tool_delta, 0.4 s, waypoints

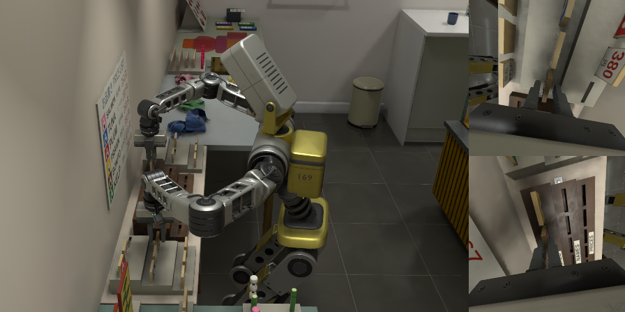R -277 979 1651, 0 100 0, 100 0 1, 7. L -213 1037 1287, 0 100 0, -100 0 -1, 26. Base. Camera 1115, 1 50 87, 100 -3 0

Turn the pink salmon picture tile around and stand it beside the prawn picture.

R500500508500500500493 L500500506 B500500500
